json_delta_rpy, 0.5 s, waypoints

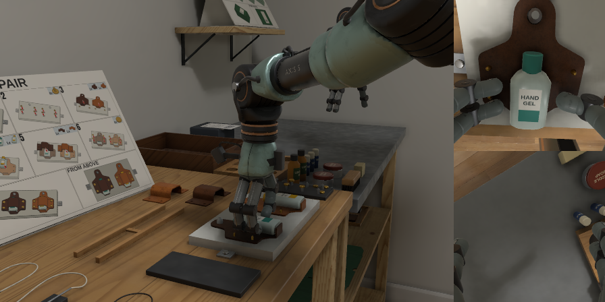R 545 -237 153, 0 0 -100, 0 100 0, 126, tips 0 -75 146, 12 74 147, -12 74 147. L 261 378 27, 0 0 -100, 42 -91 0, 50, tips 0 34 131, 12 -33 133, -12 -33 133. Base. Camera -289 889 326, 76 -61 -22, -63 -78 0

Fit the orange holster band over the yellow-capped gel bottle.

{"right": {"position": {"x": -0.2, "y": 0.2, "z": 0.1}}, "left": {"position": {"x": 38.0, "y": -0.7, "z": 44.3}, "thumb": {"thumb_x": 0.0, "thumb_y": 0.1, "thumb_z": 0.5}, "index": {"index_x": 0.0, "index_y": -0.3, "index_z": 0.1}, "middle": {"middle_x": 0.0, "middle_y": -0.3, "middle_z": 0.1}}, "base": {"forward": -0.1, "left": 0.0, "turn_left": 0.0}}
